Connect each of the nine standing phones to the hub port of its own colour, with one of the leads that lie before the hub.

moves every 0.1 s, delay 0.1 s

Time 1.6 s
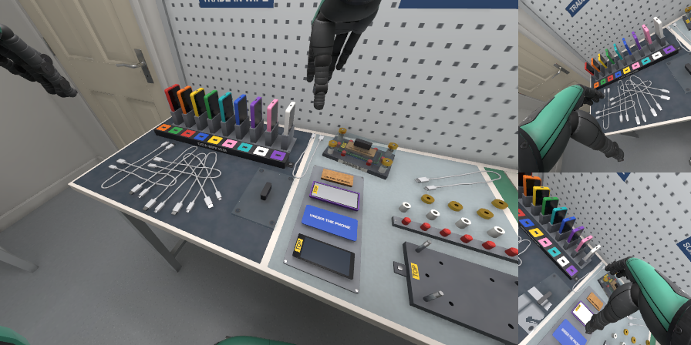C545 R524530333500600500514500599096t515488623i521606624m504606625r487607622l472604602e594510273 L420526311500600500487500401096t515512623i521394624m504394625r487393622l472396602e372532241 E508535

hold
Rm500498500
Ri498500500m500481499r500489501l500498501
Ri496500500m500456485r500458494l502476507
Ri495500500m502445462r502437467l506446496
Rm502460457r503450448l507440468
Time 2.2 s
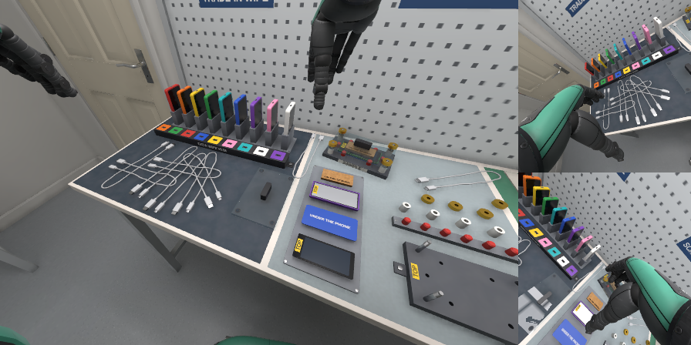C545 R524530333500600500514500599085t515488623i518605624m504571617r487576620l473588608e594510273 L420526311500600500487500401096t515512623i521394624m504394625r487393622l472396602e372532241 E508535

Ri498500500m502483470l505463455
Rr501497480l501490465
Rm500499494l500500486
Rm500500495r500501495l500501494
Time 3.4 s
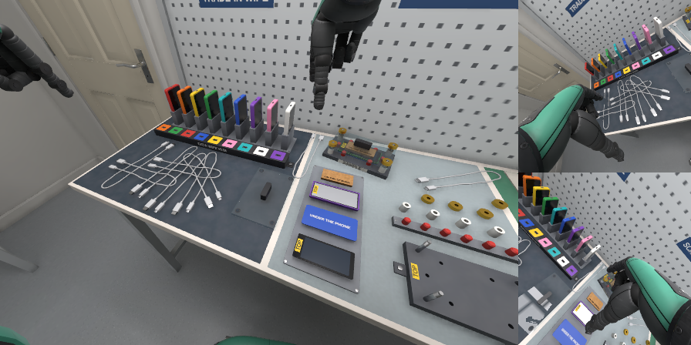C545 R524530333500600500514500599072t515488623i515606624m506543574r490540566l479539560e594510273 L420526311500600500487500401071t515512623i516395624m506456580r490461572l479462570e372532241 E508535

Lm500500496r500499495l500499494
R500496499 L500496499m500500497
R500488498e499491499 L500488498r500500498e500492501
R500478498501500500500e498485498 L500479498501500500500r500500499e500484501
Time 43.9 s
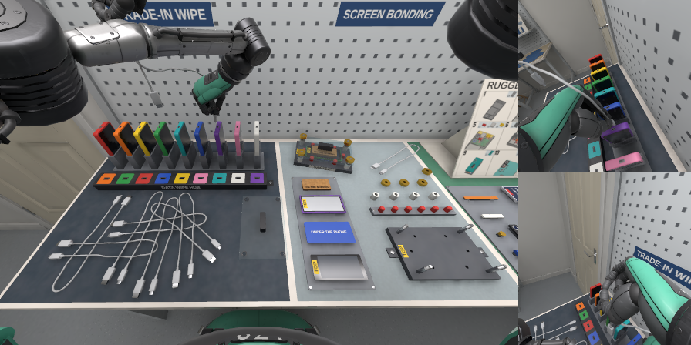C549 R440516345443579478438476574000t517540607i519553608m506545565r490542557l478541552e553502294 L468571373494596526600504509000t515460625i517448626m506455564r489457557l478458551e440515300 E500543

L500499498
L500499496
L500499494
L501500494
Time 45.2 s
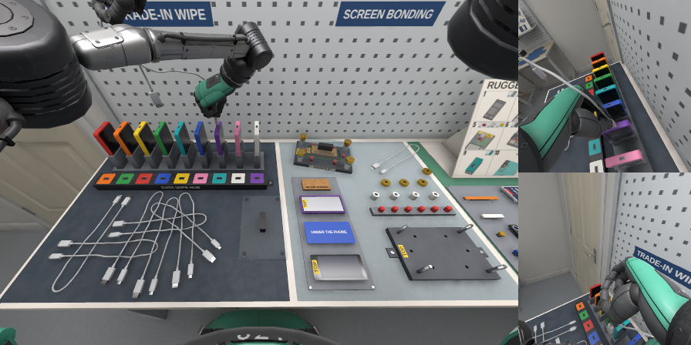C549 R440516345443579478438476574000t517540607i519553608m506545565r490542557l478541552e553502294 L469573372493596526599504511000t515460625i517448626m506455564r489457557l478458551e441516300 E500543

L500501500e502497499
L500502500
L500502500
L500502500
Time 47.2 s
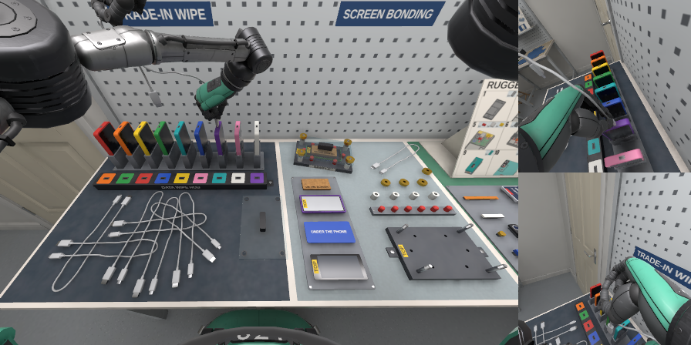C549 R440516345443579478438476574000t517540607i519553608m506545565r490542557l478541552e553501295 L469575372493596526599504511000t517460625i519449626m506455563r490457556l478458551e441516300 E500543

L500509501
L500510501
L500511501
L500512501
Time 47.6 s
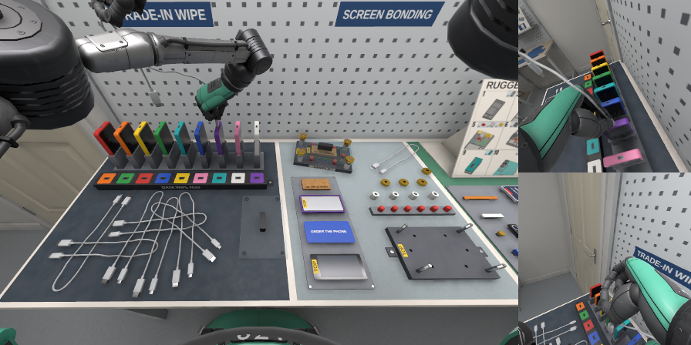C549 R440515345443579478438475574000t517540607i519553608m506545565r490542557l478541552e553502295 L469575372493596527599504511000t516460625i518449625m506455563r490457556l478458551e441517301 E500543

L501513501
hold
hold
hold
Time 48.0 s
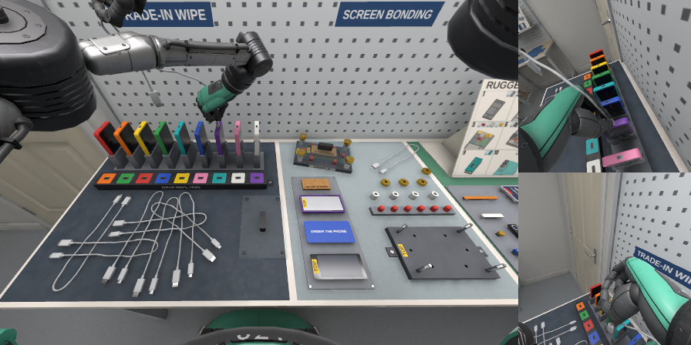C549 R440515345443579478438475574000t517540607i519553608m506545565r490542557l478541552e553502295 L469576372493596527599504512000t516460625i518449625m506455563r490457556l478458551e442517301 E500543

L500505501
L499500500
L499500500t500490496i501511496m500501502r500501502l501500501
Lt500501498i499497499m500500506r500500504l501502506
Lt500509499i498487500m500501510r500502507
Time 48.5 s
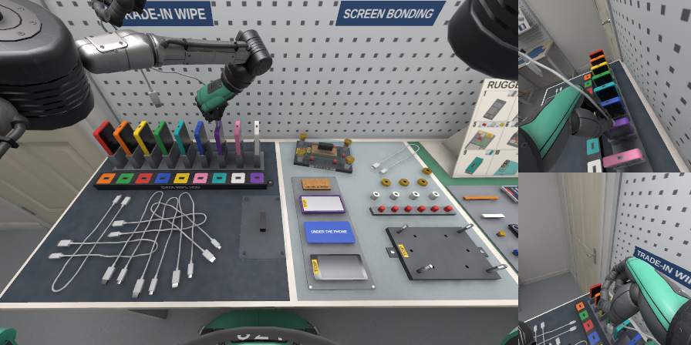C549 R440516345443579478438476574000t517540607i519553608m506545565r490542557l478541552e553501294 L469576372494596526599504511000t516460625i517449626m506455563r490457556l478458551e441517300 E500543

Lt500510500i498486499m500501508l501502506
Lt499510501i498487500m500502504r500501503l501501504
Lt499504501i499496500m500500502r500500502
Lt500501500r500500502
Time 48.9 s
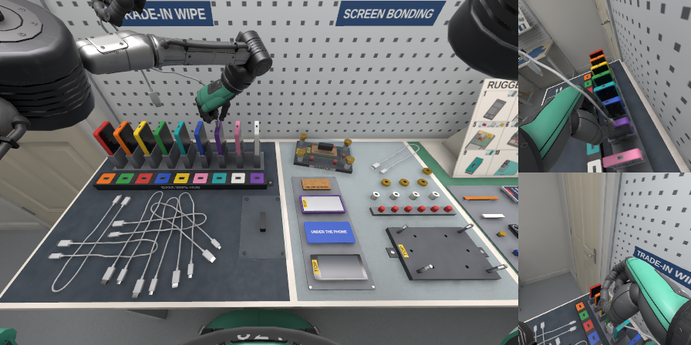C549 R440515345443579478438476574000t517540607i519553608m506545565r490542557l478541552e553501294 L469576372493596526599504511009t515470624i515436625m506457573r490459563l479461558e441517300 E500543

L500499499t500502500i500499500l500500501
L500499495500502500500
L500499490500505499500t500503500i500498500r500501501
L499498483500508499500t500503500i500497500
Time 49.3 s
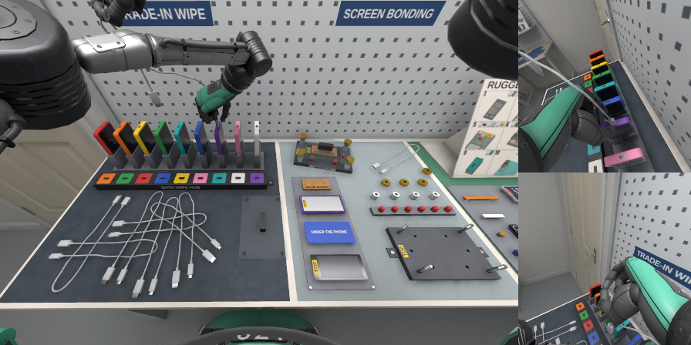C549 R440516345443579478438476574000t517540607i519553608m506545565r490542557l478541552e553501294 L469576371494596526599504509013t515473624i515433625m507456574r490459565l478461560e440517300 E500543

L499498477500511498500
L498496471501514497500t500504500i500496500e464485489
L497494467501516497500e460484485
L495490465502518497500t501505500i500495500e459485482
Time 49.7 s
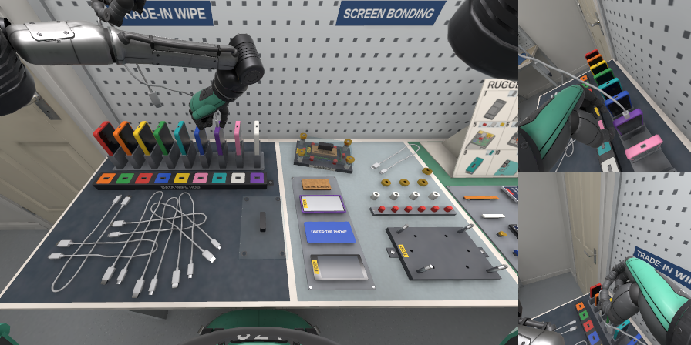C549 R440515345443579478438476574000t517540607i519553608m506545565r490542557l478541552e553501294 L469574361502596528600501493019t515477624i515430625m506456574r490460566l478461560e429512297 E500543

L494487464503518497500t501502500i500497500e459486479
L493486465503518497500t500503500i500497500e459488476
L492484466503518496500e458490472
L489484468503519496500
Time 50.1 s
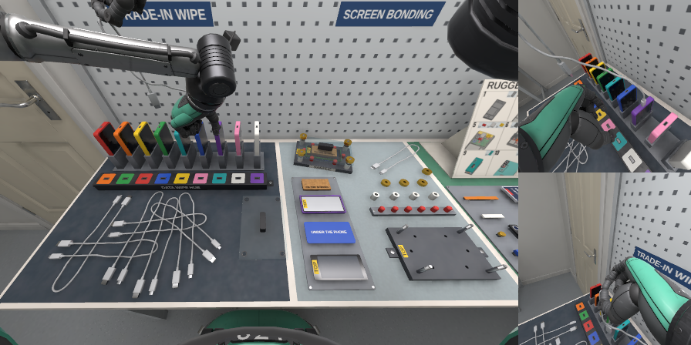C549 R440516345443579478438476574000t517540607i519553608m506545565r490542557l478541552e553501294 L466569348513594531595498468024t515480624i515426625m506456574r490460566l478461560e412506289 E500543

L487484470504519496500t500501500
L484484475504518497500
L481483479504518497500
L476483484504518496500
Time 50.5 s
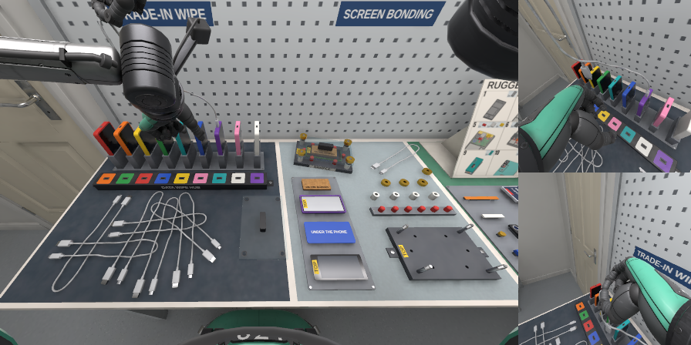C549 R440516345443579478438476574000t517540607i519553608m506545565r490542557l478541552e553502294 L461562336526591531583496444026t515481624i515425625m506456574r490460566l478461560e394506275 E500543

L472483488504518496500
L467482493504518496500
L464482497505518496500
L462482500505518496500
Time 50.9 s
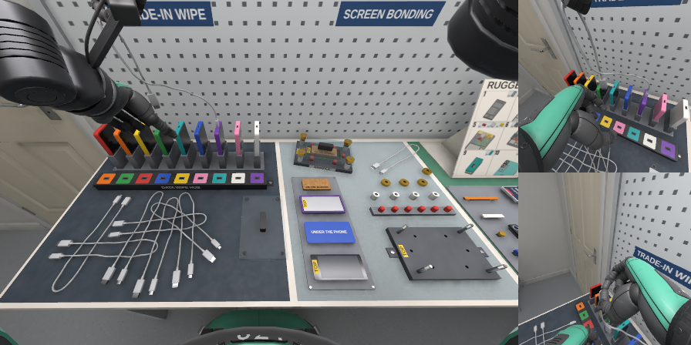C549 R440516345443579478438476574000t517540607i519553608m506545565r490542557l478541552e553502294 L449555332539588528566495425026t515481624i515425625m506456574r490460566l478461560e377517255 E500543

L462482501504518497500
L465483501504517497500
L469485501504515497500
L474488501504512498500
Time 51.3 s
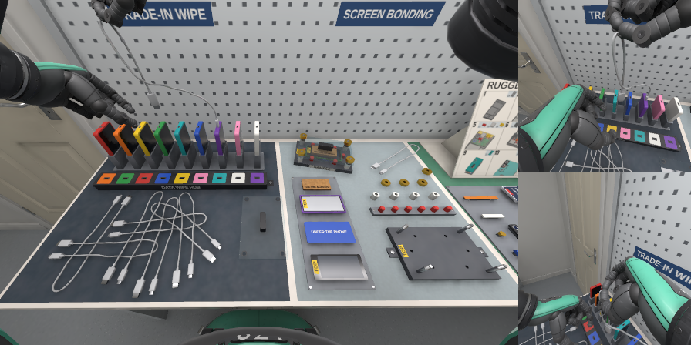C549 R440516345443579478438476574000t517540607i519553608m506545565r490542557l478541552e553502294 L435548332549584523545497411026t515481624i515425625m506456574r490460566l478461560e371531235 E500543

L479490501503510499500
L484493500502507499500
L489495500501505499500
hold
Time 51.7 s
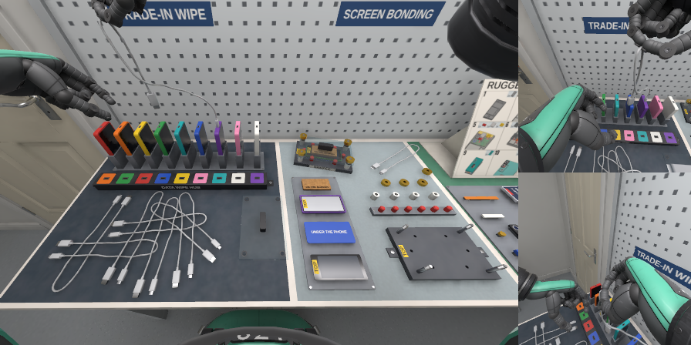C549 R440516345443579478438476574000t517540607i519553608m506545565r490542557l478541552e553501294 L427544332554582519534500406026t515481624i515425625m506456574r490460566l478461560e371535229 E500543

L499499500500501500500
hold
hold
L505500506
L511501512
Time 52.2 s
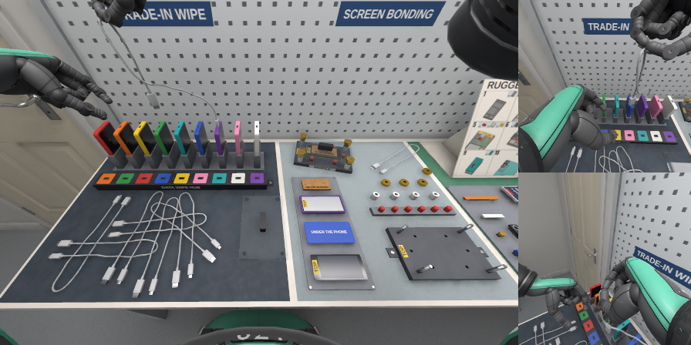C549 R440516345443579478438476574000t517540607i519553608m506545565r490542557l478541552e553501294 L426544332554582518532500405026t515481624i515425625m506456574r490460566l478461560e371536228 E500543

L518502519
L522502523
L522501523
L520501520t500497500i500502500
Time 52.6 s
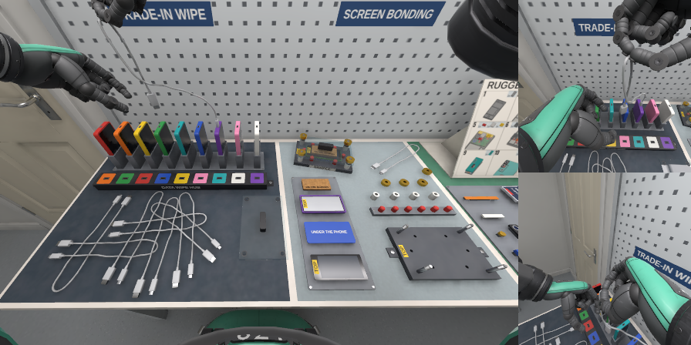C549 R440516345443579478438476574000t517540607i519553608m506545565r490542557l478541552e553501294 L434545340554582518532500405026t515481624i515425625m506456574r490460566l478461560e371530236 E500543

L517500515t500495500i500504500
L514500510t500495500i500504500e505488514
L511499507t500496500i500504500e503488508
L507499505t500499500i500501500e502493506
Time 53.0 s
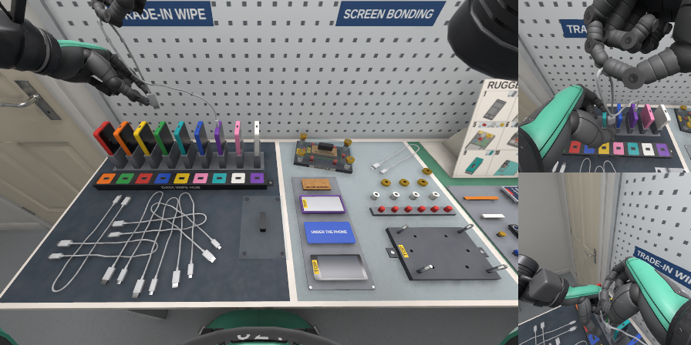C549 R440516345443579478438476574000t517540607i519553608m506545565r490542557l478541552e553501294 L440545346554582518532500405019t515477624i515429625m506456574r490460566l478461560e373524244 E500543

L504499503t500494499i500506499m500500498r500500499l500500499
Lt499500500i499500500m499500500r500499500l501500500
Lt500496499i500504499m500500499l501500499
L500500499t500501501i500500501m500500501r500500501l501500500
Lt500498500i500502500r500501500
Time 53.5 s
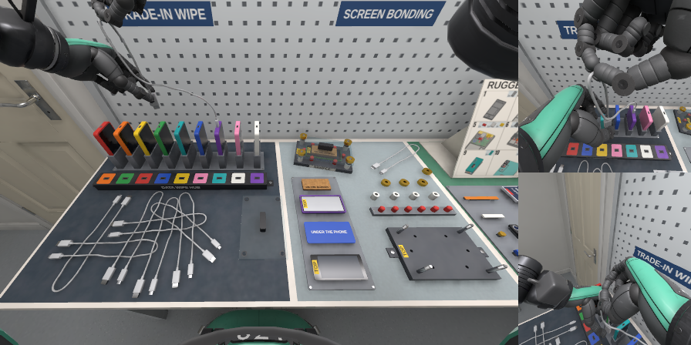C549 R440516345443579478438476574000t517540607i519553608m506545565r490542557l478541552e553501294 L442545347554582518532500405014t515474624i515432625m506456573r490459566l479461559e374522246 E500543

Li500502501
L500499500t500496499i500503499
Lt500499500i500501500
Lt500498500i500503500r500499500
Lt501494499i501507499m500500498r500499498l500500498
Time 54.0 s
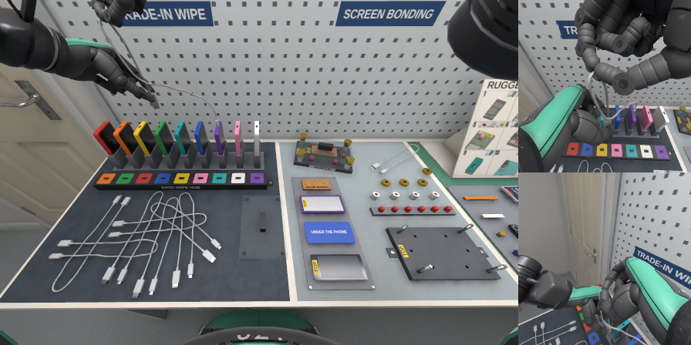C549 R440516345443579478438476574000t517540607i519553608m506545565r490542557l478541552e553501294 L442545347554582518532500405010t515471624i515435625m506456574r490460566l479461559e374523246 E500543

Lt500497500i500503500m500500501r500499500l500500501
Lt500498501i500504501m500500501r500500501l500500501
Lt500499501i500502501
Lt499497500i500505500
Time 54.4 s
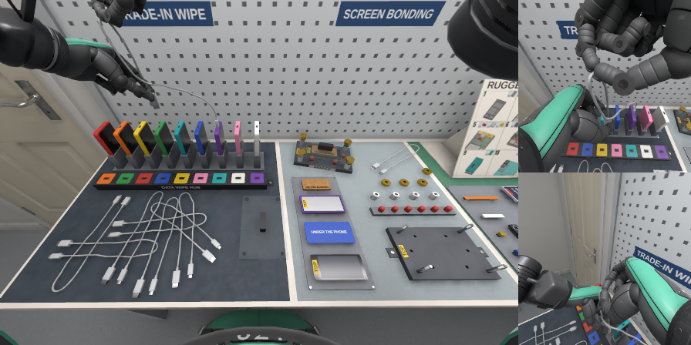C549 R440516345443579478438476574000t517540607i519553608m506545565r490542557l478541552e553501294 L442545347554582518532500405004t515467624i516439626m506457574r490460566l479461560e374523246 E500543

Lt500495500i501507500
Lt500495500
Lt500499500i501505499
Lt501496498i501506497m500500499r500500499l500500499
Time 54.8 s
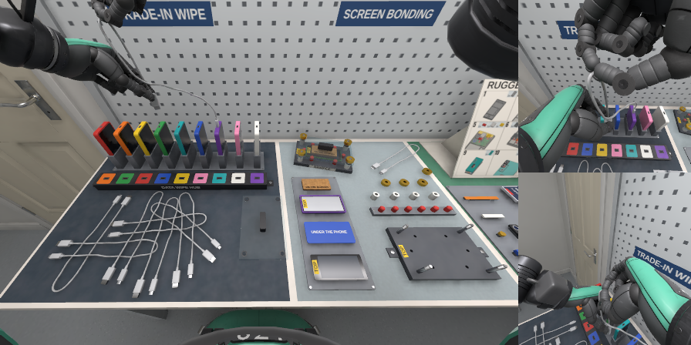C549 R440516345443579478438476574000t517540607i519553608m506545565r490542557l478541552e553501294 L442545347554582518532500405000t515465625i516444627m506456574r490460566l479461560e374523246 E500543

Lt501491497i501509496m500500497r500500497l500500498
Lt501487496i501511496l501500497
Lm500500497r500500497
Li502511496m500500497r500500497l501499497
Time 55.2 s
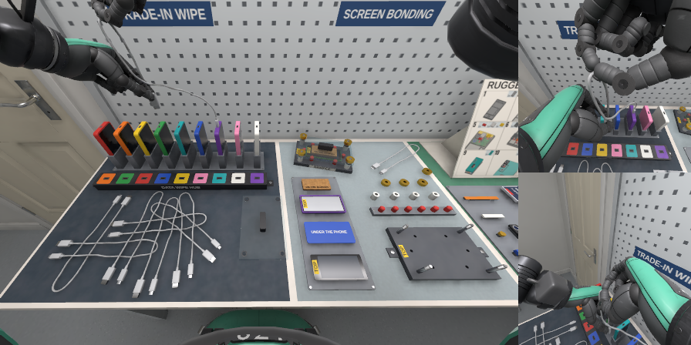C549 R440516345443579478438476574000t517540607i519553608m506545565r490542557l478541552e553501294 L442545347554582518532500405000t515464624i516445626m506456572r490460564l479461557e374523246 E500543

Lm500500497r500500497
Lm500500497r500500497l500500498
Lt502488496m500500497r500500497l500500498
Lt501491497i501508497
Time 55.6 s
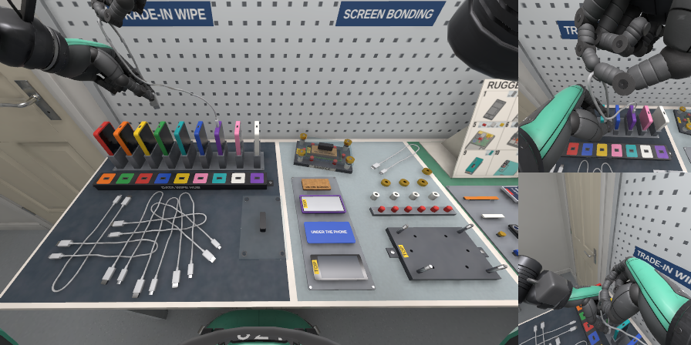C549 R440516345443579478438476574000t517540607i519553608m506545565r490542557l478541552e553501294 L442545347554582518532500405000t515464624i516445626m506456568r490460560l479460554e374523246 E500543

Lt500497499i500503499m500500501r500500501l500499500
Lt500501500i500499500m500500502l500500501
Lt500501500i500499500
Lt500502500i500499500l501500501
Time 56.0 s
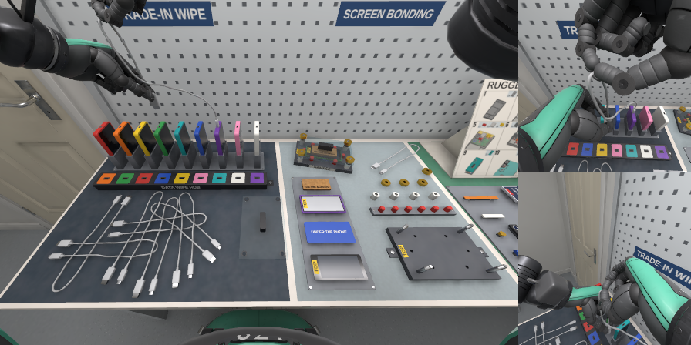C549 R440516345443579478438476574000t517540607i519553608m506545565r490542557l478541552e553501294 L442545347554582518532500405000t514465624i516444626m506456568r490460560l478460554e374523246 E500543

Lt500503500i500498500
Lt500506500i499493500m500500501r500500501l501500501
Lt500510500i499488500m500500502r500500502l500500502
Lt500506500i499490500m500501503r500499503
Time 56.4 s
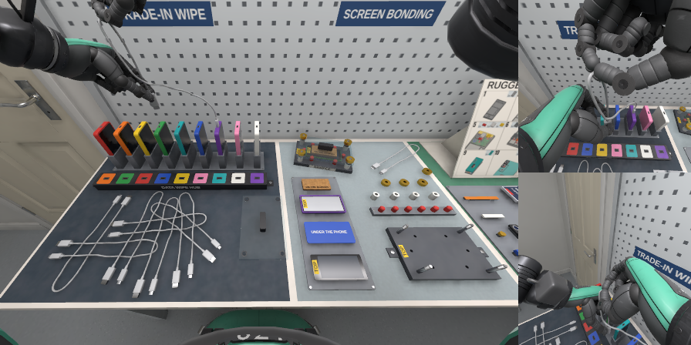C549 R440516345443579478438476574000t517540607i519553608m506545565r490542557l478541552e553501294 L442545347554582518532500405007t514470624i516439626m506456569r490460561l479460555e374523246 E500543

Lt501503500m500501503r500499503
Lm500500502r500500502l500500502
Lm500500502r500500502
Ll500500502
Lr500500501
Ll500501501
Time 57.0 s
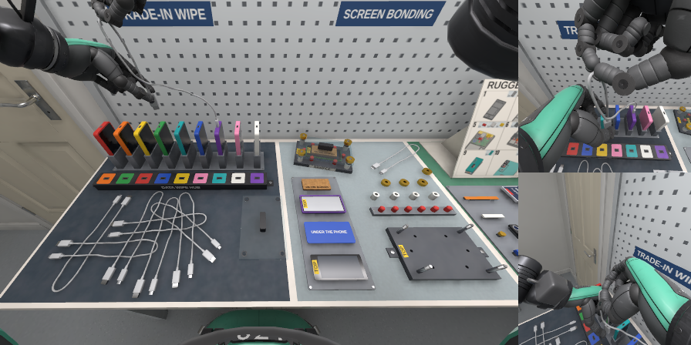C549 R440516345443579478438476574000t517540607i519553608m506545565r490542557l478541552e553501294 L442545347554582518532500405015t515475624i515431626m507457574r490459566l478460559e374523246 E500543

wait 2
L501499499500496500500t500498500i500503499
L501499499500492500500t500494499i501508498m500499499r500500499l501500499
L501499499500490500500t500499500i500502500m500499501r499500500l501500500
L500499499500490499500t500496499i500504499m499500500
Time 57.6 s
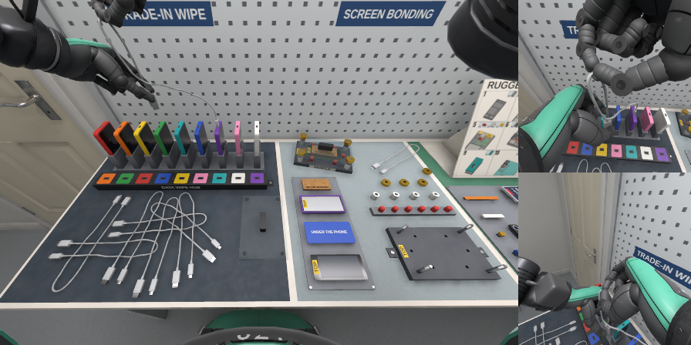C549 R440516345443579478438476574000t517540607i519553608m506545565r490542557l478541552e553501294 L442545347553582521537500407012t515472624i515434625m507457573r491459565l479461559e374522246 E500543

L500499499500493499500t500501501i500498501m500500501r500500501l500500501
Lt500497500i500502500
Lt500502500i500498500m500500501
Lt500498500i500502500
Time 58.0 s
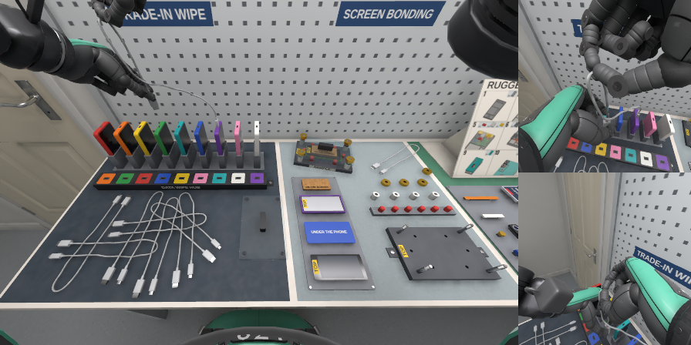C549 R440516345443579478438476574000t517540607i519553608m506545565r490542557l478541552e553501294 L442545347552581526546499411010t515471624i516435625m507457574r490459566l479461560e374522247 E500543

Lt500496500i500503500
Lt500496500
Lt500496500i500504500
Lt500496500i500504500
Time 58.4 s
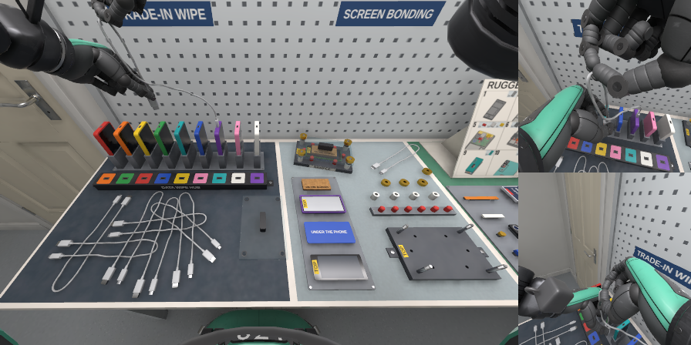C549 R440516345443579478438476574000t517540607i519553608m506545565r490542557l478541552e553501294 L442545347552581526546499411004t515467624i516439625m506457574r490459566l479461560e374522247 E500543

Li500504500
Lt499496500i500504500
Lt500496500i501504500
Lt500498499i500502499
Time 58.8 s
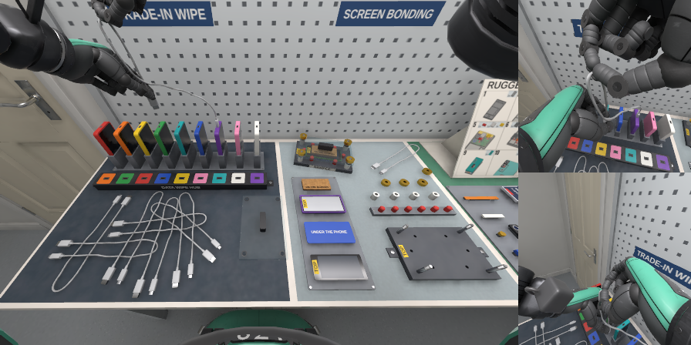C549 R440516345443579478438476574000t517540607i519553608m506545565r490542557l478541552e553501294 L442545347552581526546499411000t515464625i516442626m506457574r490459566l479461560e374522247 E500543

Lt501494498i501506498m500500498r500500498l500500499
Lt501490496i501510496m500500497r500500497l501500497
Li502510496m500500497
Lt501489496i502510496m500500497r500500497l501500497
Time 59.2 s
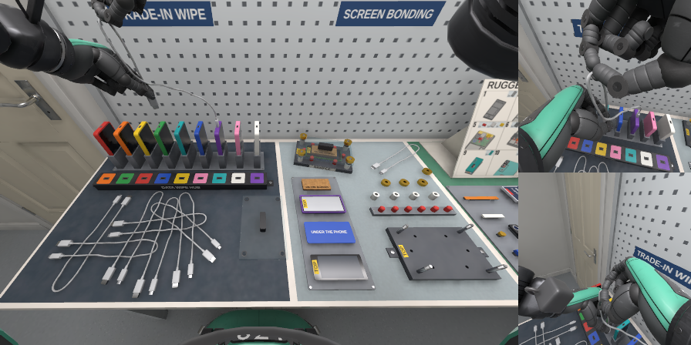C549 R440516345443579478438476574000t517540607i519553608m506545565r490542557l478541552e553501294 L442545347552581526546499411000t515462624i516444625m506456572r490459564l479461558e374522247 E500543

Lm500500497r500500497
Lm500500497l500500498
Li501510497m500500497r500500497l500500498
hold
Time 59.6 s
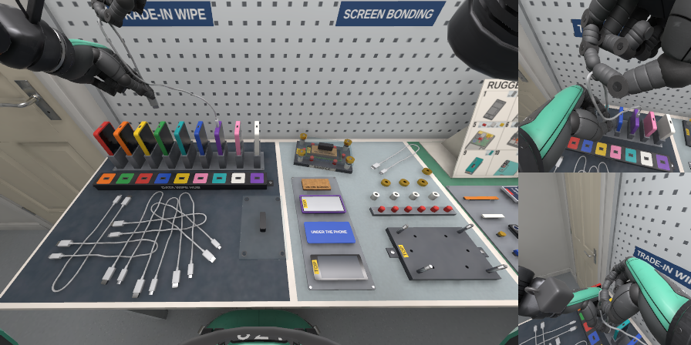C549 R440516345443579478438476574000t517540607i519553608m506545565r490542557l478541552e553501294 L442545347552581526546499411000t515462624i517444625m506456569r490460561l479461555e374522247 E500543

Lt501492498i501508498m500500498l500500499
Lt501497499i501503499m500500501r500500501
Lt500501500i500500499l500500501
Lt500501500i500499500
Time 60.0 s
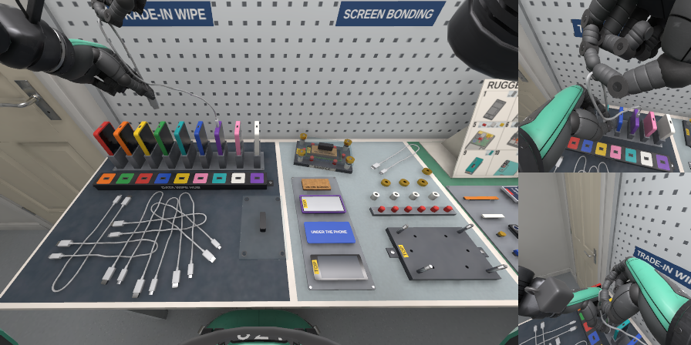C549 R440516345443579478438476574000t517540607i519553608m506545565r490542557l478541552e553501294 L442545347552581526546499411000t515463624i516444625m506456568r491460560l479461554e374522247 E500543

Lt500501500i500498500
Lt500502500i500497500
Lt500506500i500494500m500500501r500500501l500500501
Lt500509500i499491500m500500502r500500502l500500502
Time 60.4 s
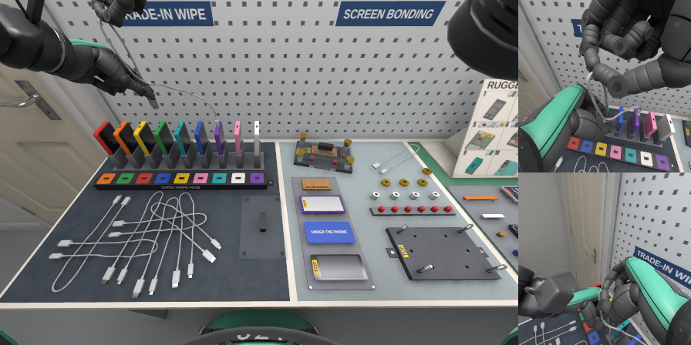C549 R440516345443579478438476574000t517540607i519553608m506545565r490542557l478541552e553501294 L442545347552581526546499411002t515465624i516441625m506456569r491460561l479461555e374522247 E500543

Lm500501503l500500503
Lt500505500i499495500m500501503r500500502
Lm500500502r500500502
Lm500500502l500500502
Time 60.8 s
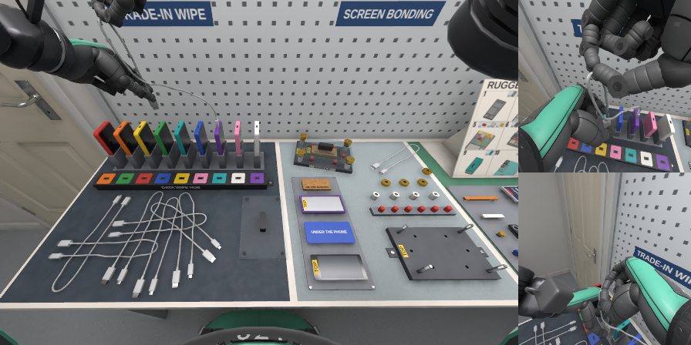C549 R440516345443579478438476574000t517540607i519553608m506545565r490542557l478541552e553501294 L442545347552581526546499411014t515474624i515432625m506457572r491460563l478461558e374522247 E500543

Lr499500502
hold
Lm500499501r500500502
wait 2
L500499500500505501500
L499499501500510501500t500495499i500504499m500500499r500500499l501500499
L498499501500513500500t500498500i500501500m499500500r499500500l501500500
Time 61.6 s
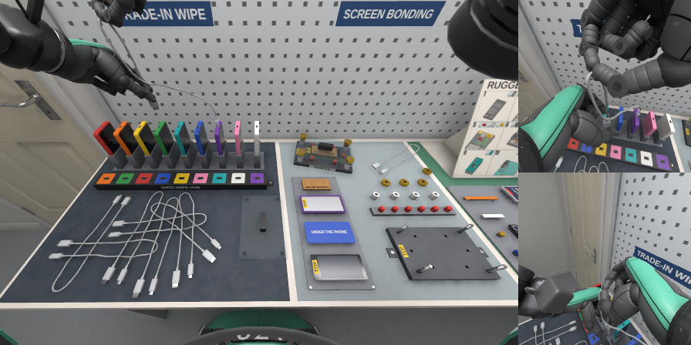C549 R440516345443579478438476574000t517540607i519553608m506545565r490542557l478541552e553501294 L442545347552582525544500410016t515475624i515432625m507456574r490460566l478461559e374522247 E500543

L498499501500513500500i500501500
Lt500496499i500505499m500500499r500500499l500500499
L500499500500503500500t500501500i500499500m500500501r501500500l500500501
Lt500497500i500503500m501500500r500500499l500500499
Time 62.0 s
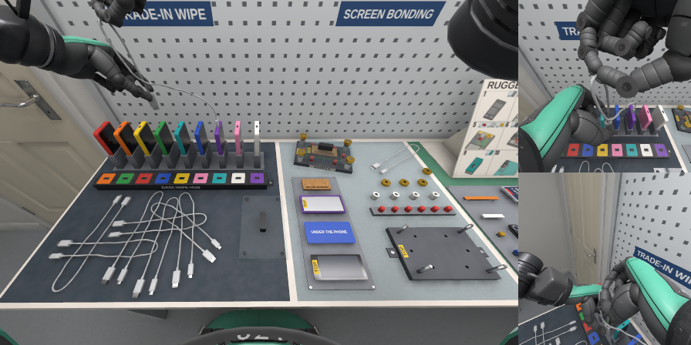C549 R440516345443579478438476574000t517540607i519553608m506545565r490542557l478541552e553501294 L441544347555582516529500404011t515472624i515434625m506456574r490460566l479461559e374523246 E500543

Lt500501501i500499501m500500501r500500501l500500501
Lt500497501i500503501
Lt500497500i500504500
Lt500495500i500505500
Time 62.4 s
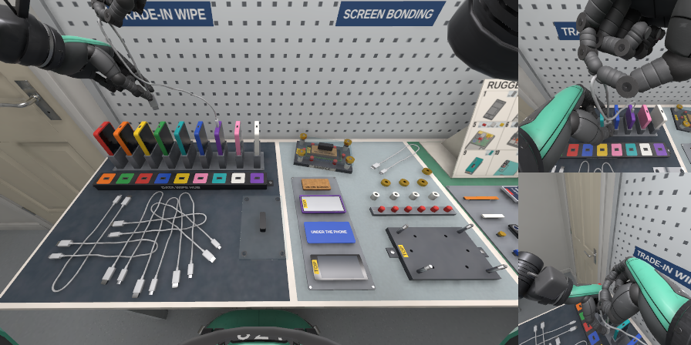C549 R440516345443579478438476574000t517540607i519553608m506545565r490542557l478541552e553501294 L441544347555582516529500404010t515470624i515435626m506456574r490460566l478461560e374523246 E500543

Lt500495500i500506500
Lt500496500i501505500
Lt500496500i501506500
Lt500496500i501506500
